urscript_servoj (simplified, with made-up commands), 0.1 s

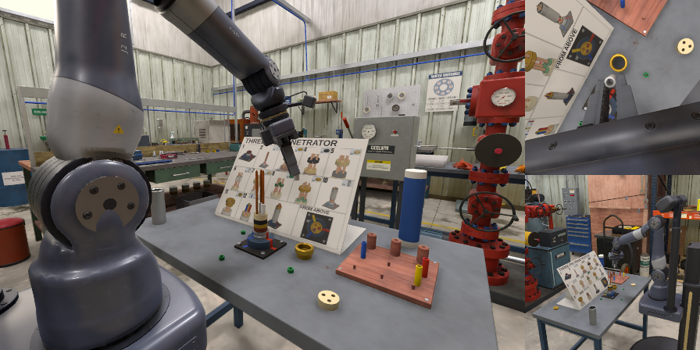R joints 1 12 102 -17 52 -128, 456 -59 226, 25 -24 -94, -69 -72 0, 12. Torso joints 421. Base. Camera -39 -364 319, 76 62 -18, 63 -78 -1
servoj([0.0176, 0.2050, 1.7841, -0.3044, 0.9088, -2.2381])
rq_move(228)
set_torso([0.421])
set_base([0.000, 0.000, 0.0000])

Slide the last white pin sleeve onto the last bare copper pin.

servoj([-0.1069, 0.1326, 1.8048, -0.2989, 0.9639, -2.2354])
rq_move(232)
set_base([0.000, 0.000, -0.0004])
